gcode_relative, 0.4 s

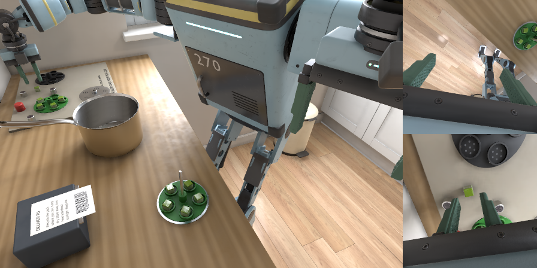R 412 -673 62, -1 1 -100, -96 29 1, 34. L 343 368 303, 0 0 -100, 0 -100 0, 110. Base. Camera 626 392 506, -57 -52 -64, -67 74 -1

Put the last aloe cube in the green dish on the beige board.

T1 G91 G1 X0.3 Y-4.3 Z-1.7
